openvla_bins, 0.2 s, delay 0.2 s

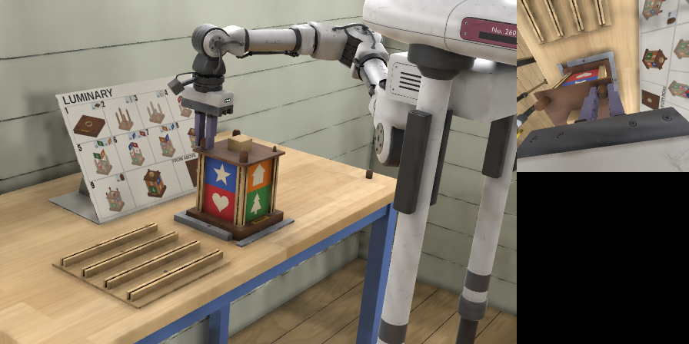R -119 -67 1604, -8 94 33, -79 -26 55, 18. Base. Camera 1509, 7 -94 -33

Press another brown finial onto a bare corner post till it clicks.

128 125 127 128 128 128 40 128 128 128
